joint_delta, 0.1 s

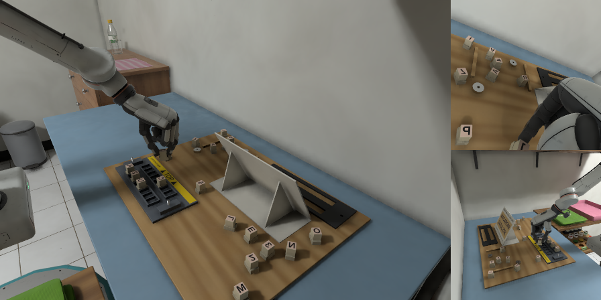R joints 9 -2 129 -41 25 43, 562 -104 96, 0 0 -100, 87 -49 0, 6, tips 21 46 176, 23 83 178, 9 63 94, -14 58 83, -30 58 75. Torso joints 424. Base. Camera 295 -806 511, 51 71 -49, 81 -58 0

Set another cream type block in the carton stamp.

R550472530666451280494t501513496i502488496m500500496r499501497l500501498 B500500500
